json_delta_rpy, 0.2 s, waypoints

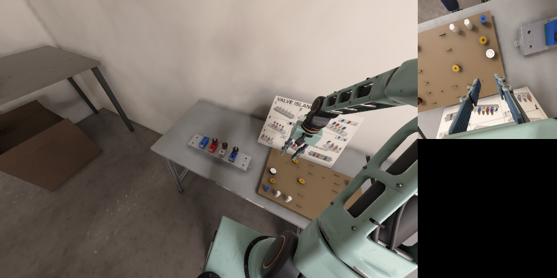R 500 -41 122, 0 0 -100, 9 100 0, 40. Base. Head 24 50. Camera -9 166 694, 59 26 -77, 40 -92 0

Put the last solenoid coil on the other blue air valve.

{"arm": {"position": {"x": 3.7, "y": -55.5, "z": 0.3}, "rotation": {"roll": -0.3, "pitch": -0.1, "yaw": -0.1}}, "base": {"forward": -0.1, "left": -0.2, "turn_left": 0.0}}
